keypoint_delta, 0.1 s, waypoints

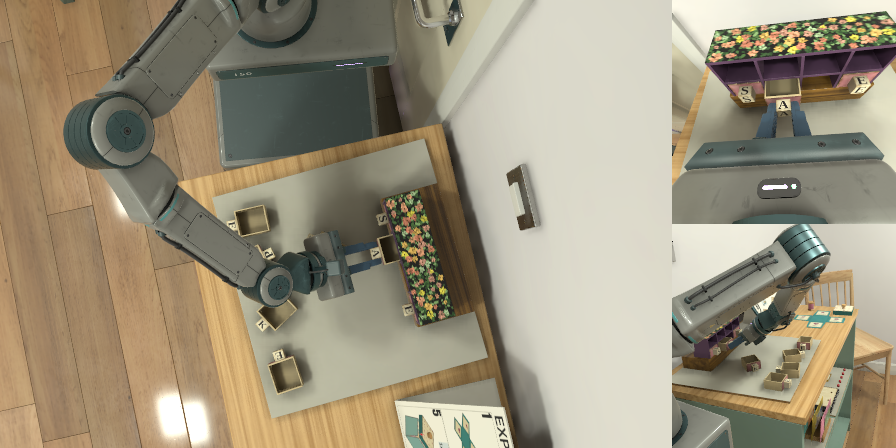R 54 1341 39, 79 58 22, 27 0 -96, 20. Camera 2214, -1 100 7, 100 1 0

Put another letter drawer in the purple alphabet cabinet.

R522500506501501495499501503
